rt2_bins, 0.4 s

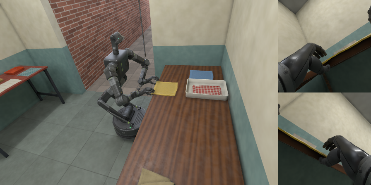R 421 -111 8, 94 5 -34, 34 0 94, 40, tips 15 21 124, 21 75 125, 4 76 125, -12 76 122, -28 78 109. L 421 108 5, 94 -5 -34, -34 1 -94, 39, tips 15 -21 124, 21 -74 125, 4 -76 125, -12 -77 122, -27 -78 110. Base. Camera 818 -1388 986, -33 75 -58, 94 31 -13

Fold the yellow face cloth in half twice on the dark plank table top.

0 126 128 127 128 128 128 184 128 137 126 128 123 127 128 126 127 128 123 128 128 123 128 127 128 128 128 128 128 182 128 120 127 128 132 127 128 130 127 128 132 128 128 132 128 128 128 128
